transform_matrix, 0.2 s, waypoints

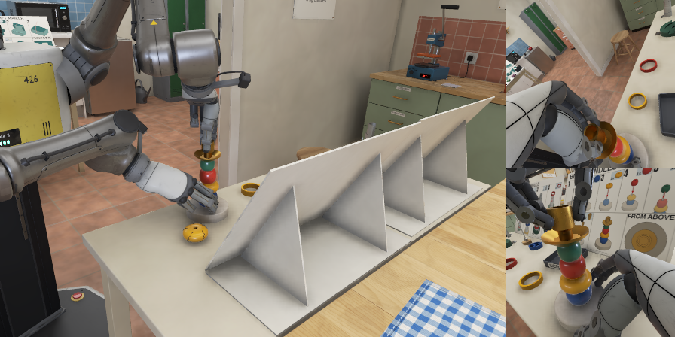R 557 128 42, 2 65 -76, 100 1 3, 77, tips 11 4 134, 26 98 136, 7 98 136, -11 44 71. L 571 155 177, -1 0 -100, 57 -82 -1, 20, tips 15 -29 134, 26 -65 136, 6 -65 135, -11 -44 67. Base. Camera 1055 -494 473, -45 80 -40, 86 51 5
right matrix: -0.023 1.000 0.019 0.557 0.762 0.005 0.648 0.128 0.648 0.029 -0.761 0.042; gripper: 0.077; thumb: 0.011 0.004 0.134; index: 0.026 0.098 0.136; middle: 0.007 0.098 0.136; ring: -0.011 0.044 0.071
left matrix: 0.822 0.569 -0.006 0.571 0.570 -0.822 0.004 0.155 -0.002 -0.007 -1.000 0.177; gripper: 0.020; thumb: 0.015 -0.029 0.134; index: 0.026 -0.065 0.136; middle: 0.006 -0.065 0.135; ring: -0.011 -0.044 0.067
base: 0.000 0.000 0.000

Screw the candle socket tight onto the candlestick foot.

right matrix: -0.001 1.000 -0.001 0.557 0.766 0.001 0.643 0.128 0.643 0.000 -0.766 0.034; gripper: 0.078; thumb: 0.010 0.004 0.134; middle: 0.002 0.098 0.137
left matrix: 0.988 0.154 0.002 0.572 0.154 -0.988 0.000 0.156 0.002 0.001 -1.000 0.177; gripper: 0.006; thumb: 0.016 -0.042 0.131; index: 0.025 -0.058 0.133; middle: 0.006 -0.060 0.134; ring: -0.011 -0.044 0.064
